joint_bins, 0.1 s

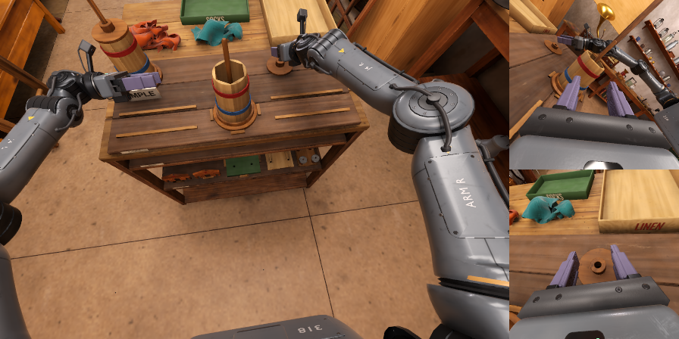R joints 90 17 -117 41 -18 0 -65, 870 -201 942, 81 17 -56, 21 -98 0, 60. L joints 79 41 -95 51 11 77 -59, 672 209 1046, 6 -100 -4, -82 -7 57, 50. Torso joints 347. Base. Camera 215 -8 1454, 36 -5 -93, -14 -99 0

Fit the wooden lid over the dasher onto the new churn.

126 128 128 127 129 128 128 162 128 128 128 128 128 128 128 136 128 128 128 128
